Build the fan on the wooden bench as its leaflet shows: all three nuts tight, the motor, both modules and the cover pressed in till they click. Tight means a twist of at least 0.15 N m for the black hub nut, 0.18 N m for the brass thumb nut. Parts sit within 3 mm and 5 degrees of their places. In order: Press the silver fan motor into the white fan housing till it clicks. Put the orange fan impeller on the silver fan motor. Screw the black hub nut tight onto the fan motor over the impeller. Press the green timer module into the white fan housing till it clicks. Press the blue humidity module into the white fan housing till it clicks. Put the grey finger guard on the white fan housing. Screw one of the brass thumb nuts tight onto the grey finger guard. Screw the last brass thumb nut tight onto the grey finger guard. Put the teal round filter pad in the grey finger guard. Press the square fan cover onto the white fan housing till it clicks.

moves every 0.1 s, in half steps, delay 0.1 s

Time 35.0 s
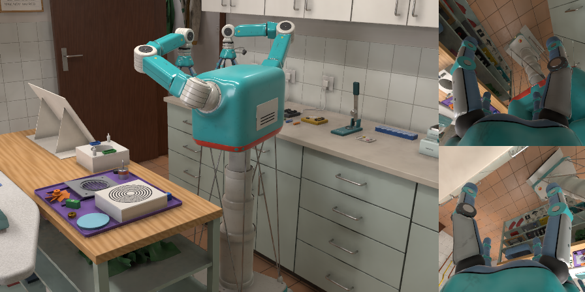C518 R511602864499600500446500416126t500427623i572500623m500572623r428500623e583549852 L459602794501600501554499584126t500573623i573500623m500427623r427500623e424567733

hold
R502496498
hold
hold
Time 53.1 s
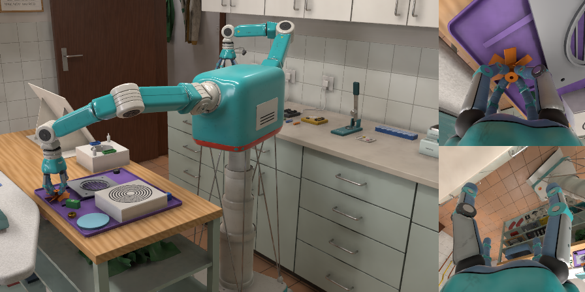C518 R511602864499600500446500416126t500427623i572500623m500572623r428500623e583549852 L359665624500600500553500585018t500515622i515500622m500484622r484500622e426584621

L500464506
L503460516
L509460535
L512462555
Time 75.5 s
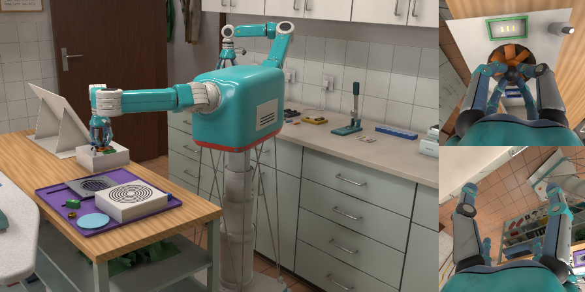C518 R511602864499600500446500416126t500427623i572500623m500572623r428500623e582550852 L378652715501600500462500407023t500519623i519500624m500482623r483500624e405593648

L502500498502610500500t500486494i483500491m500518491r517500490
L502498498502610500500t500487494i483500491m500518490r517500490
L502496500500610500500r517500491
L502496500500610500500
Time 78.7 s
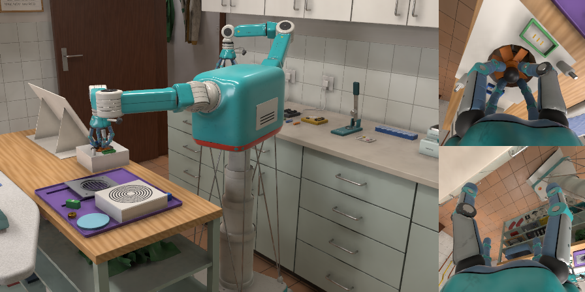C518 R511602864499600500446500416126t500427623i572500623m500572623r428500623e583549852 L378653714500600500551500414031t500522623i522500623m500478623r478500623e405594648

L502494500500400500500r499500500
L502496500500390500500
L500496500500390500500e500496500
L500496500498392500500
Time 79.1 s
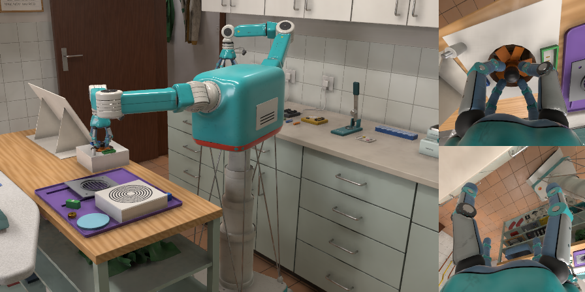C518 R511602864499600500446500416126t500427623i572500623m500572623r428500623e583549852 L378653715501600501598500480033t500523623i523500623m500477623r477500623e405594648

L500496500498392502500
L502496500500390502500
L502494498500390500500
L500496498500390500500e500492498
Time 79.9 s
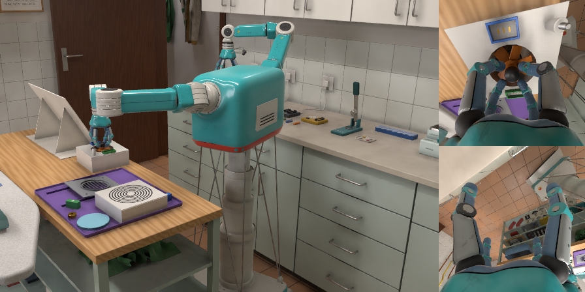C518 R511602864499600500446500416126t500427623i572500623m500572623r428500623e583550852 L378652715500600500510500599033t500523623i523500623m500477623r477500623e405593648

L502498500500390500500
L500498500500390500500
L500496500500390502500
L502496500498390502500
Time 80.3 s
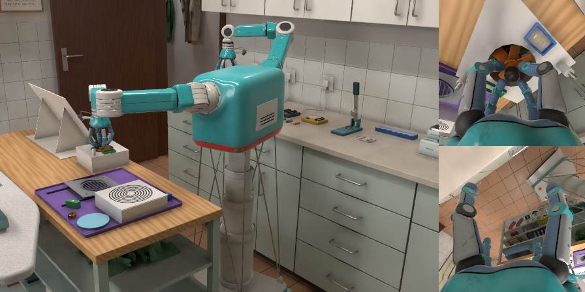C518 R511602864499600500446500416126t500427623i572500623m500572623r428500623e583550852 L378652715500600501433500574033t500523623i523500623m500477623r477500623e405593648

L502496500500392500500
L502496500500392500500
L500496498500390500500e500494500
L500496500500390500500
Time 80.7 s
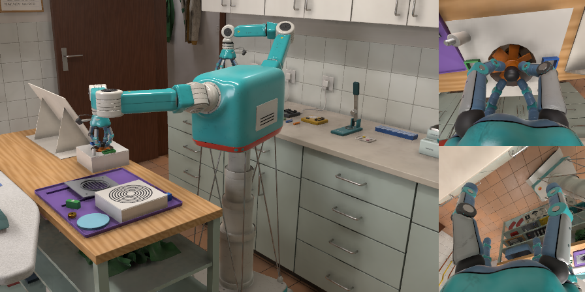C518 R511602864499600500446500416126t500427623i572500623m500572623r428500623e583550852 L378652715500600500401500511033t500523623i523500623m500477623r477500623e405593648

L500496500500390500500
L502498500498392500500
L502498498498392500500
L502496500500390502500
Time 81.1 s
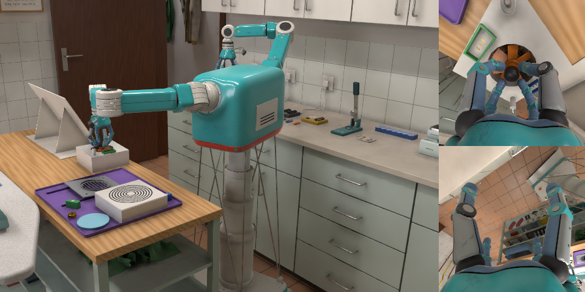C518 R511602864499600500446500416126t500427623i572500623m500572623r428500623e582549852 L378652715501600500432500426033t500523623i523500623m500477623r477500623e405593648

L502496500500390502500t500496500i496500500m500505500r505500500
L500496498500390500500
L500496498500416500500t500495500m500505500r505500500e500496500
L502496500500460500500t500495500i496500500m500505500r505500500
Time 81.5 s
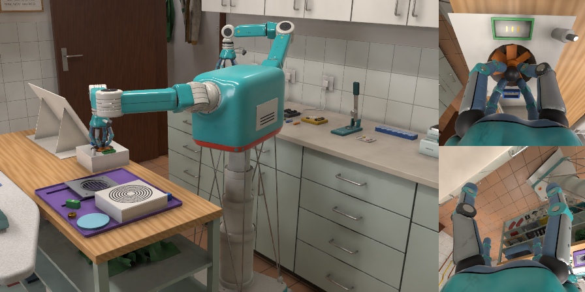C518 R511602864499600500446500416126t500427623i572500623m500572623r428500623e583549852 L378652715500600500502500400025t500519623i520500623m500481623r481500623e405593648

L502496500500514500500t500496500i496500500m500505500r505500500
L502498500500568500500t500501500i496500500m500501500r503500500
L502500500500600500500t500497499i497500499m500505498r505500498
L502500500500610498500t500492496i490500495m500512494r511500494
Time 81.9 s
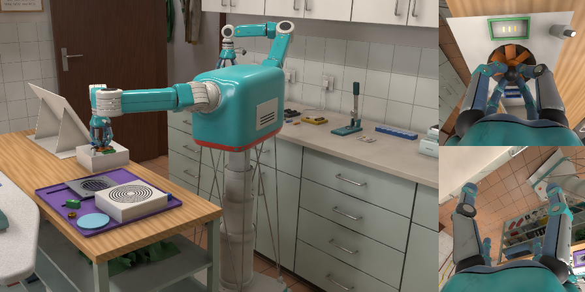C518 R511602864499600500446500416126t500427623i572500623m500572623r428500623e583549852 L378652715500600500463500407023t500518623i518500623m500482624r482500624e405593648

L500500500500610498500t500487494i484500492m500518491r518500491
L500498500500610500500t500487493i483500491m500518490r518500490
L502498498502608500500
L502498498502608500500t500488494
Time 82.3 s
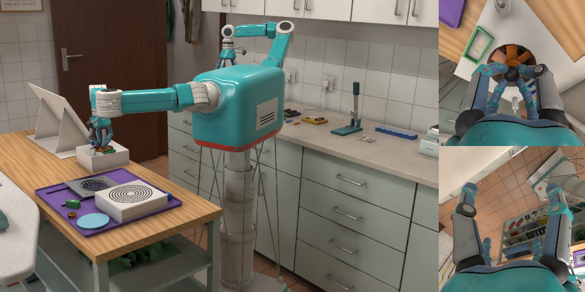C518 R511602864499600500446500416126t500427623i572500623m500572623r428500623e583549852 L378653715500600500406500465020t500517623i517500622m500483623r484500623e405594648

L502498498500610500500e500496500
L500496498500610500500
L500498498500610500500
L500498500500610500500
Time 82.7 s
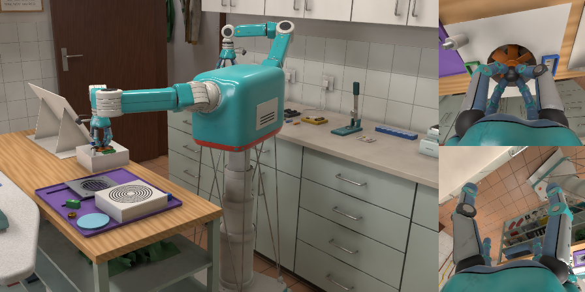C518 R511602864499600500446500416126t500427623i572500623m500572623r428500623e583549852 L378653715500600500411500546020t500517623i517500622m500483623r484500623e405593648

L500496500500610500500
L500498500500610500500
L500498500500610500500
L500498500500608500500
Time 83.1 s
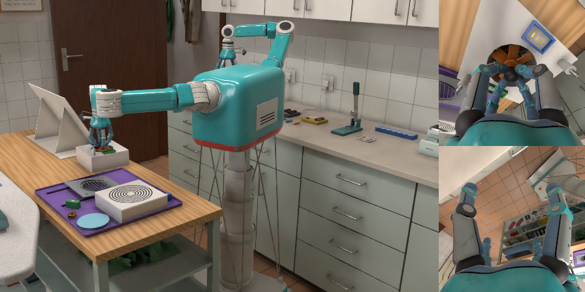C518 R511602864499600500446500416126t500427623i572500623m500572623r428500623e583549852 L378653715500600500475500597020t500516623i517500622m500483623r484500623e405594648

L500498500500608498500
L500498500500610498500
L500498500502610500500e500496500
L500498500502610500500
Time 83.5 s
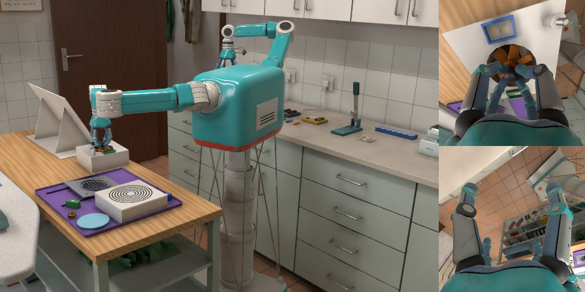C518 R511602864499600500446500416126t500427623i572500623m500572623r428500623e583549852 L378653715500600500555500584020t500517623i517500622m500483623r484500623e405593648

L500498500500610500500
L500498500500608500500
L502498500500610498500
L502498500500610498500
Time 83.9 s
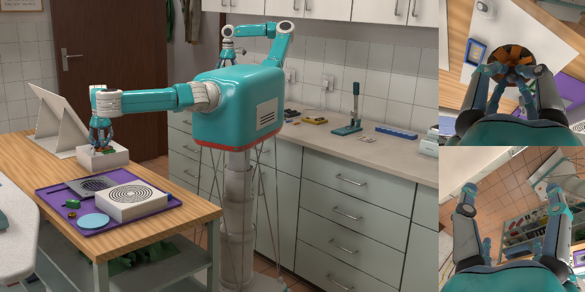C518 R511602864499600500446500416126t500427623i572500623m500572623r428500623e583549852 L378653715500600500599500516020t500517623i517500622m500483623r484500623e405594648

L502498500500610500500
L502498500500610500500
L502498500500608500500t500494497i492500496m500509496r509500496
L502498500500608498500t500501500i499500500m500501500r501500500
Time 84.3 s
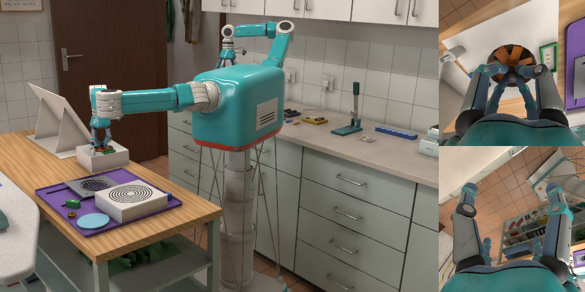C518 R511602864499600500446500416126t500427623i572500623m500572623r428500623e583549852 L378653715500600500578500438020t500517623i517500622m500483623r483500623e405594648

L502498500500586498500t500502500i501500500m500499500r499500500
L502498500500542500500t500502500i503500500m500498500r498500500
Lt500503500i504500500m500497500r497500500
Lt500504500i504500500m500496500r497500500
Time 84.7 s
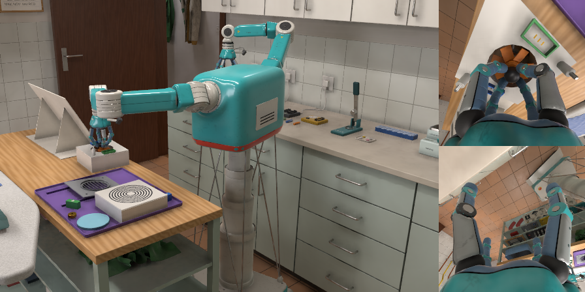C518 R511602864499600500446500416126t500427623i572500623m500572623r428500623e583549852 L378653715500600500548500412025t500519623i519500622m500481623r481500623e405594648

Lt500503500i502500500
Li501500500r497500500
L500496500500476500500t500501500i501500500m500498500e500494500
L500494500500436500500
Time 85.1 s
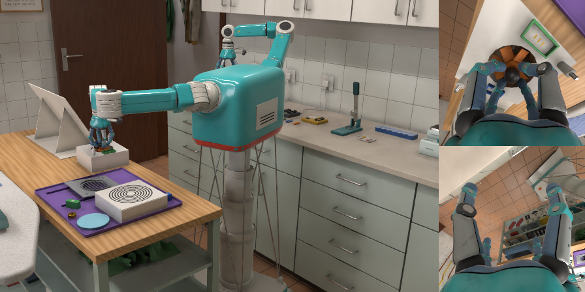C518 R511602864499600500446500416126t500427623i572500623m500572623r428500623e583549852 L378653715500600500555500416032t500523623i522500623m500477623r477500623e405594648

L500494498500408500500i501500501
L500496498500400500500
L500496498500398502500i501500500
L502496500500398502500
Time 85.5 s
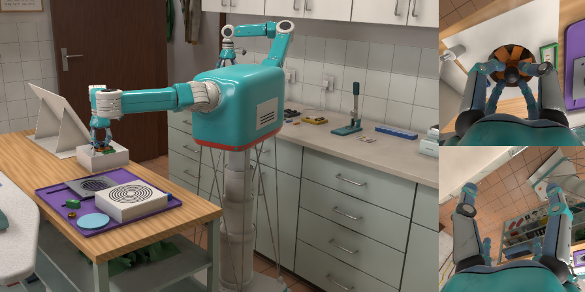C518 R511602864499600500446500416126t500427623i572500623m500572623r428500623e583549852 L378653715500600500597500474033t500523623i523500623m500476623r477500623e405594648

L502496500500400500500
L500496500500400500500e498492502
L500496500500398500500
L502494500500398500500
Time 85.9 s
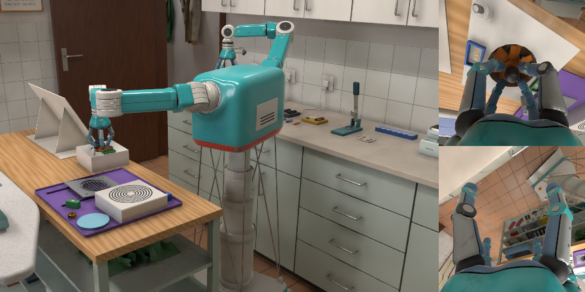C518 R511603864499600500446499416126t500427623i572500623m500572623r428500623e583550852 L378653715500600500587499549033t500523623i524500623m500476623r477500623e405593648

L502494498500400502500
L502498498500400502500
L500498500500400500500
L500496500500398500500
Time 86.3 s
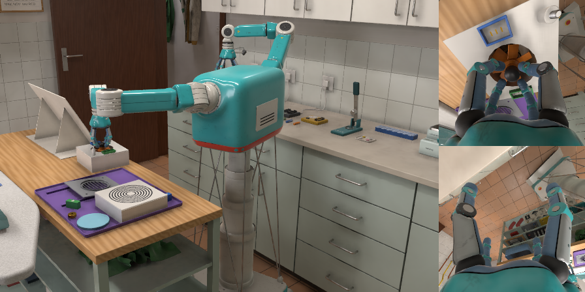C518 R511602864499600500446500416126t500427623i572500623m500572623r428500623e583550852 L378653715500600500529500596033t500523623i524500623m500476623r477500623e405593648

L502496500500398500500
L502496500500400500500
L502496500500400500500
L500498500498398500500
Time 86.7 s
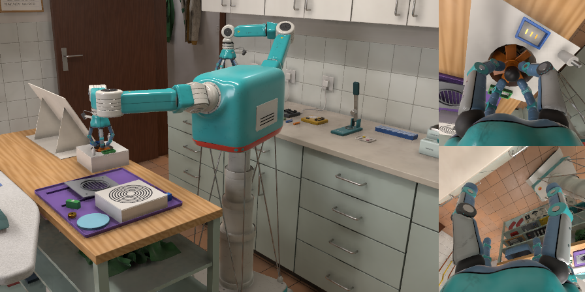C518 R511602864499600500446500416126t500427623i572500623m500572623r428500623e583550852 L378652715500600501454500589033t500523623i524500623m500476623r477500623e405593648

L500498500498398500500
L502496500500400502500e500492500
L502496498500398502500
L502496498500398500500
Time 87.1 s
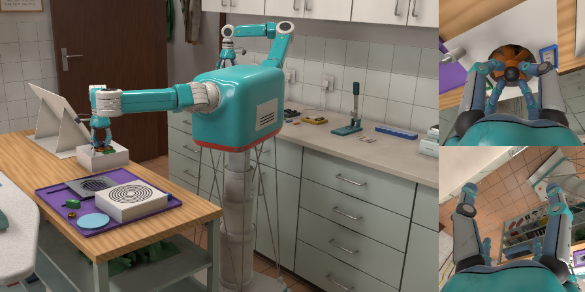C518 R511602864499600500446500416126t500427623i572500623m500572623r428500623e583549852 L378652715500600500405500531033t500523623i524500623m500476623r477500623e405593648

L502498500500400500500
L500496500500400500500
L500496500500398500500t500496500i496500500m500505500r506500500
L502496500500398500500
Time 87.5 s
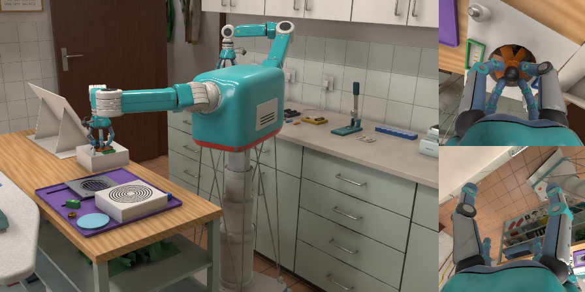C518 R511602864499600500446500416126t500427623i572500623m500572623r428500623e583549852 L378653715500600501411501455032t500522623i523500623m500477623r478500624e405593648

L502496500498422500500t500496500i496500500m500505500r506500500
L500496498498464500500t500496500i496500500m500506499r506500499
L500496498500514500500t500496500i496500500m500505500r501500499
L502498498500562500500t500501500i495500500m500501500
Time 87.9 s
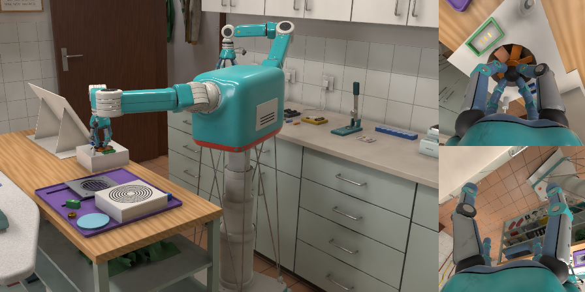C518 R511602864499600500446500416126t500427623i572500623m500572623r428500623e583549852 L378652715501600500427500432023t500518623i519500623m500482624r482500624e405593648

L502498498500590500500t500495498i492500497m500509496r510500496
L500498500502600500500t500485491i480500488m500523486r525500486
L500498500502600500500t500481489i476500484m500527482r529500482e500494500
L500496498500600500500m500526483
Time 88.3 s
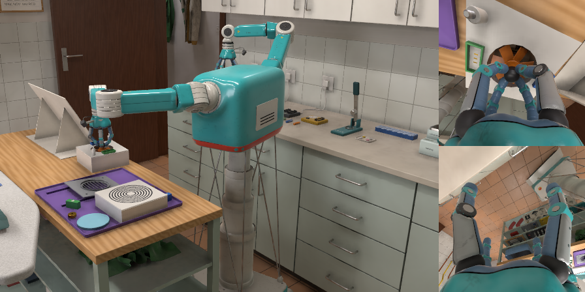C518 R511602864499600500446500416126t500427623i572500623m500572623r428500623e583549852 L378653715500600500400500497019t500516622i516500622m500484623r484500623e405593648

L502496498500600500500t500483491r527500483
L502496500500600500500
L502496500500600500500
L502496500500602500500
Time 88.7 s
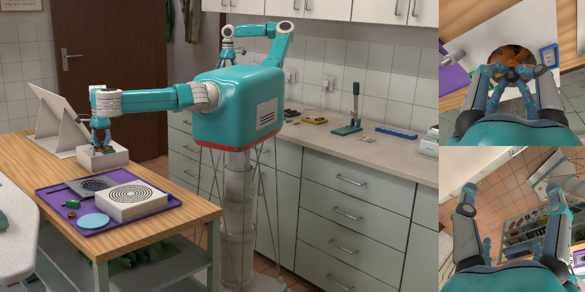C518 R511602864499600500446500416126t500427623i572500623m500572623r428500623e583549852 L378653715500600500426500567019t500516622i516500622m500484622r484500623e405593648

L502498500500602500500
L502502500500600500500
L502506500500600498500
L502512500500600498500t500482490i475500484m499527483r528500482
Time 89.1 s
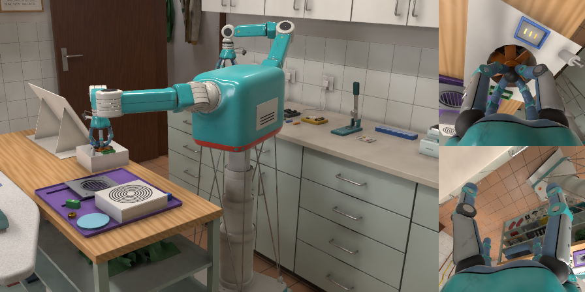C518 R511602864499600500446500416126t500427623i572500623m500572623r428500623e583549852 L378653715500600500493500600019t500516622i516500622m500484622r484500623e405594648

L500514500500600498500t500480488i472500481m499530479r531500479
L502512500500600498500t500478486i470500479m499533476r534500476
L502512500500600498500t500477485i469500477m499534474r535500474
L500512500500600498500m499534474
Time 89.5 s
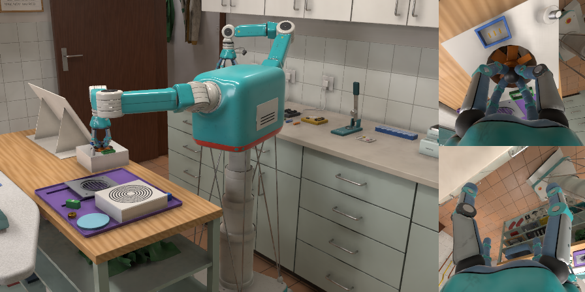C518 R511602864499600500446500416126t500427623i572500623m500572623r428500623e583549852 L378653715500600500564500577019t500516622i516500622m500484622r484500622e405594648

L502512500500602500500m499534474e500496500
L502512500500602500500e500498500
L500512500500578498500m499534475
L500512500500538498500
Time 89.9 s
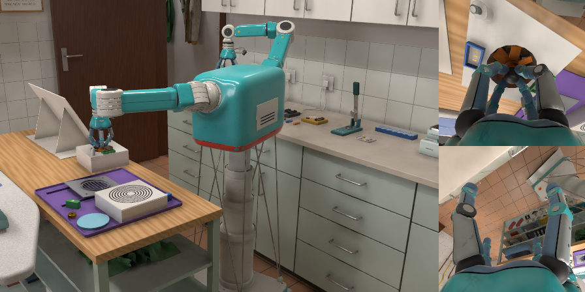C518 R511602864499600500446500416126t500427623i572500623m500572623r428500623e583549852 L378654715500600500598500518019t500516622i516500621m500484622r484500622e405593648

hold
Lm499534475
Lm499534475
L502508498t500488494i483500491m499519490r520500490
L502502498t500501500i499500500m500501500r501500500
L502498500t500501500i501500500m500499500r499500500
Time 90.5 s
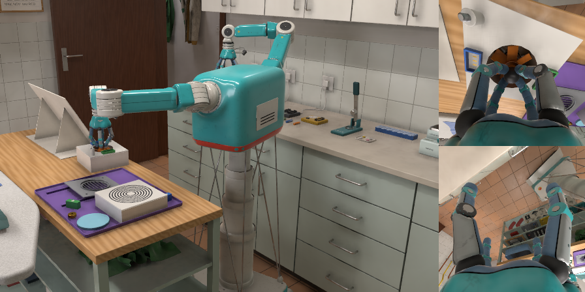C518 R511602864499600500446500416126t500427623i572500623m500572623r428500623e583549852 L378653715500600501599500514020t500517622i517500622m500483623r483500623e405593648

Lt500502500i502500500m500498500r498500500
Lt500503499i503500499m500497499r497500499
Lt500503500
Lt500502500i502500500m500498500r498500500
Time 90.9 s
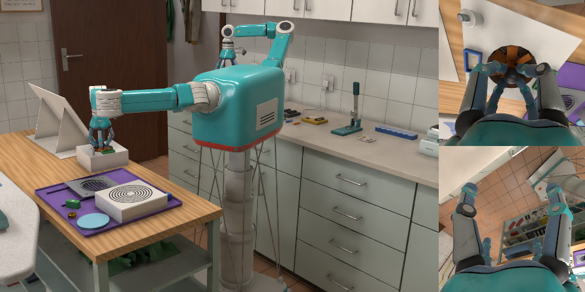C518 R511602864499600500446500416126t500427623i572500623m500572623r428500623e583549852 L378654715500600500599500514026t500520622i520500622m500480622r481500623e405593648

L500488498t500506501i506500501m500494501r493500501
L500472498t500506501m500494501
L501458492i505500501m500495500r494500500
L500450480500498500500t500503500i503500501m500497500
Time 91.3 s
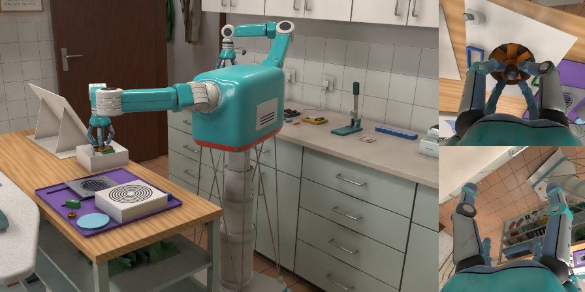C518 R511602864499600500446500416126t500427623i572500623m500572623r428500623e583549852 L378649714500600501599500514038t500526623i525500622m500474623r474500623e405591647

L500456454500494500500i502500501m500498500
L500466426500492500500t500501500r499500500
L503480406500492500500i501500500
L502490396500492500500
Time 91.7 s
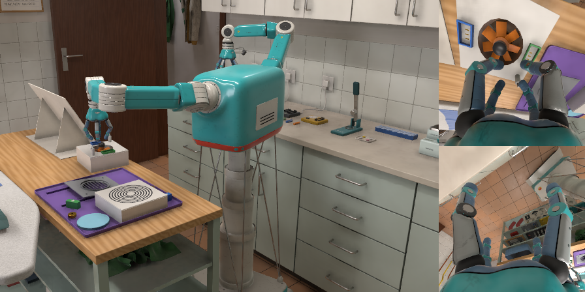C518 R511602864499600500446500416126t500427623i572500623m500572623r428500623e582549852 L378642702500600500598500518041t500528623i527500623m500473623r473500623e409586640

L502498394500492498500
L502504394500492498500
L502510396500490500500
L502514396500490500500
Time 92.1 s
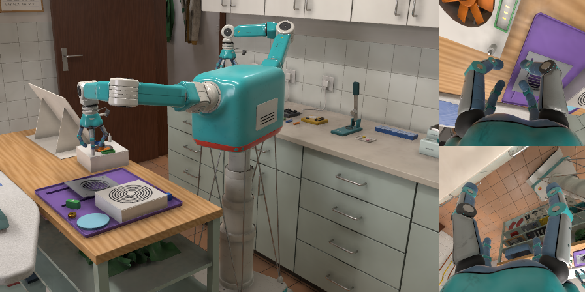C518 R511602864499600500446500416126t500427623i572500623m500572623r428500623e582549852 L378643676500600501597500525042t500528623i527500623m500473623r473500623e425577623

L502514396500492500500
L502514396500492500500
L502516396500490500500
L502516396500490500500
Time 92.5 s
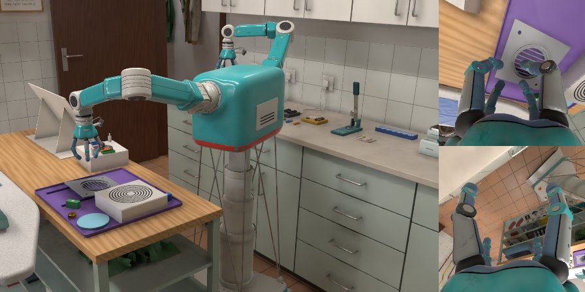C518 R511602864499600500446500416126t500427623i572500623m500572623r428500623e582549852 L378647653500600501595500532042t500528623i527500623m500473623r473500623e436569617

L502516396500492500500
L502516396500492500500
L502516396500492500500
L502516398500490500500
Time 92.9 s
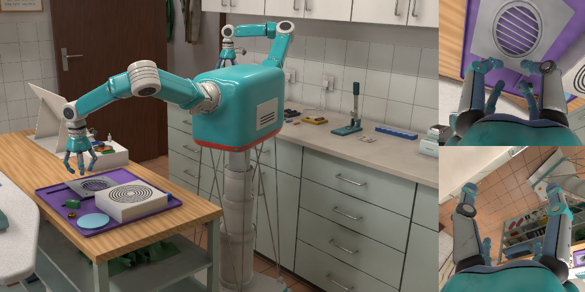C518 R511602864499600500446500416126t500427623i572500623m500572623r428500623e583549852 L378652630500600501592499538042t500528623i527500623m500473623r473500623e441565616

L503514402498490500500
L503514411498492498500
L501510432
L501506456500498500500
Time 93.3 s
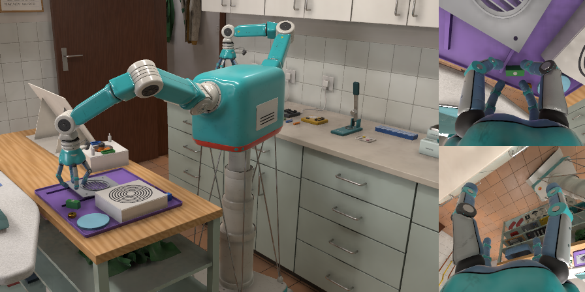C518 R511602864499600500446500416126t500427623i572500623m500572623r428500623e583549852 L378655611501600501590499543042t500528623i527500623m500473623r473500623e441566616

L502502476
L501500488500498500500
hold
hold
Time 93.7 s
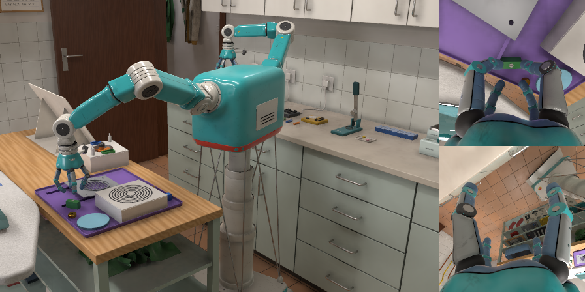C518 R511602864499600500446500416126t500427623i572500623m500572623r428500623e583549852 L378656607500600501590499544042t500528623i527500623m500473623r473500623e440567616

hold
L500508496
L497522492500498500500
L497536492
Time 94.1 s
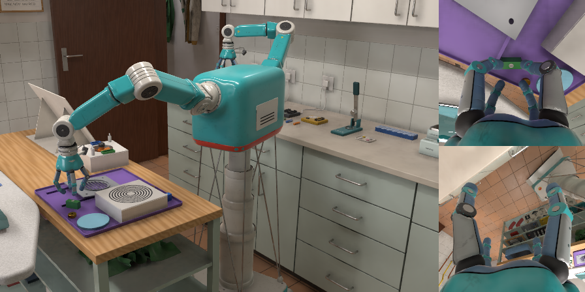C518 R511602864499600500446500416126t500427623i572500623m500572623r428500623e583549852 L378658606501600501589499545042t500528623i527500623m500473623r473500623e439568616

L500540496
L500534500
L500524500
L502514500
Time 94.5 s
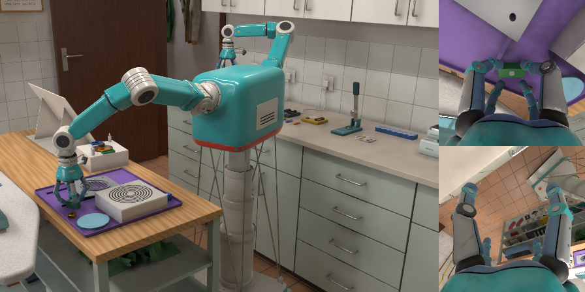C518 R511602864499600500446500416126t500427623i572500623m500572623r428500623e583549852 L378666606501600501589499545042t500528623i527500623m500473623r473500623e436572616

L502506498
L500500500
hold
L500496500
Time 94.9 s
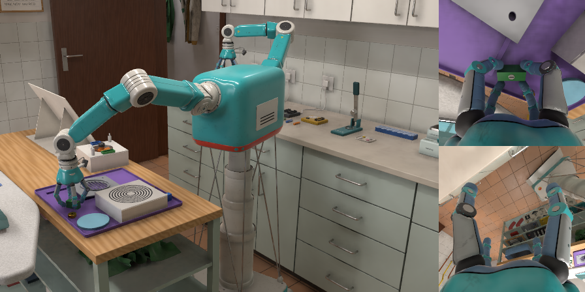C518 R511602864499600500446500416126t500427623i572500623m500572623r428500623e583549852 L378668606500600501589499545042t500528623i527500623m500473623r473500623e436573616

Lt500496500i496500500m500504500r504500500
Li495500500
Lt500496500m500504500r505500500
Lt500496500i495500500m500504500r505500500
Lt500496500i495500500m500504500r505500500
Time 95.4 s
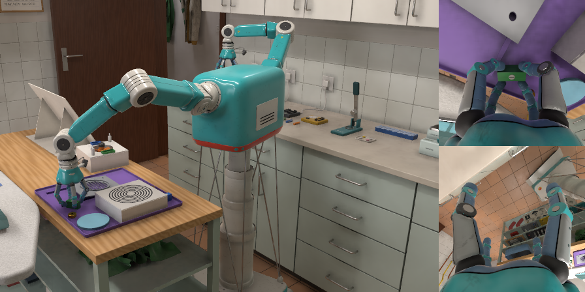C518 R511602864499600500446500416126t500427623i572500623m500572623r428500623e583549852 L378668606500600501589499545034t500523623i523500623m500476623r477500623e436573616

Lt500496500i495500500m500504500r505500500
Lt500495500i495500500m500505500r502500500
Lt500498499i496500498m500503498r504500498
Lt500494497i490500495m500509496r510500495
